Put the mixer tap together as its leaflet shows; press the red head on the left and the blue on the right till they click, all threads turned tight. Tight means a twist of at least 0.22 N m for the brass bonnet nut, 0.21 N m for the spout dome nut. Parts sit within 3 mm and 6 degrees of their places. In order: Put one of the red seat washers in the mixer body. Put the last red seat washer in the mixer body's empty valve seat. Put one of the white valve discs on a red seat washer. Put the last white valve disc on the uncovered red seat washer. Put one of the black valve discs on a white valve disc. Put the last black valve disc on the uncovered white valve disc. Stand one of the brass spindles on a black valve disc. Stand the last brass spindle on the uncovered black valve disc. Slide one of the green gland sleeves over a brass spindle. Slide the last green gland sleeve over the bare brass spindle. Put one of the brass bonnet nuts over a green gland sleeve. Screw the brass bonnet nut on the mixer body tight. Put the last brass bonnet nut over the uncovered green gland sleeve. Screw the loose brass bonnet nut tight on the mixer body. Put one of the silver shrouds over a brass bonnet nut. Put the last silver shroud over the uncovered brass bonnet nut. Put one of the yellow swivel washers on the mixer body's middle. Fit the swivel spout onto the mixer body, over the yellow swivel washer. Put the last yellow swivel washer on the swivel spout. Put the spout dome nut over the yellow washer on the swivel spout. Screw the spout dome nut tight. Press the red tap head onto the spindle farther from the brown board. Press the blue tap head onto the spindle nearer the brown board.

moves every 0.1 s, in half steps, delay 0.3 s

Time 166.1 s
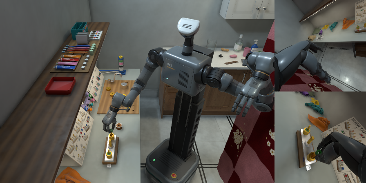C537 R454759482500600500435500424016t517529624i525562625m506561624r486543556e503733580 L621655425499600500568501573096t517513622i529394623m506393625r482393621e677684466

R500532500
R500534500
R500532500
R500524500
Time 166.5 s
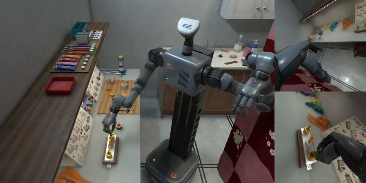C537 R454762481500600500435500424016t517529624i525562625m506561624r486543556e504733580 L621655425499600500568501573096t517513622i529394623m506393625r482393621e677684466

R500516500
hold
hold
hold
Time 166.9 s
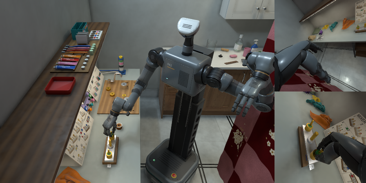C537 R454769481500600500435500424016t517529624i525562625m506561624r486543556e506734581 L621655425499600500568501573096t517513622i529394623m506393625r482393621e677684466

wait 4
Rt500507498i500496499m500497499
Rt500499500i500499500m500499500
Ri500501500m500501500
Rt500499500i500502500m500502500
Rt500499500i500503500m500503500
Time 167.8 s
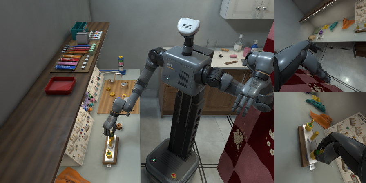C537 R454769482500600500435500424017t516528624i525562625m506561624r486543556e506734581 L621655425499600500568501573096t517513622i529394623m506393625r482393621e677684466

Rt500498500i500504500m500503500
Rt501493500i501510500m500509500r500498504
Rt501495500i501511500r500497506
Ri501506500m500508500r500497507
